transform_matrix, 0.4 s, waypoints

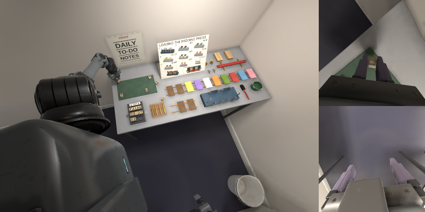R 275 -280 971, 0 0 -100, 0 -100 0, 94. L 94 746 859, -5 9 -99, 86 50 0, 25. Base. Head 66 69. Camera 183 51 1754, 15 33 -93, 91 -41 0
right matrix: 1.000 0.000 -0.001 0.275 0.000 -1.000 0.001 -0.280 -0.001 -0.001 -1.000 0.971; gripper: 0.094
left matrix: -0.501 0.864 -0.051 0.094 0.859 0.503 0.094 0.746 0.107 0.004 -0.994 0.859; gripper: 0.025
base: 0.000 0.000 0.000
head: 1.150 1.199

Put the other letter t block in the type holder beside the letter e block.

right matrix: 1.000 0.000 -0.001 0.275 0.000 -1.000 0.001 -0.281 -0.001 -0.001 -1.000 0.971
left matrix: -0.013 1.000 -0.004 0.104 0.994 0.014 0.104 0.658 0.104 -0.002 -0.995 0.865; gripper: 0.014
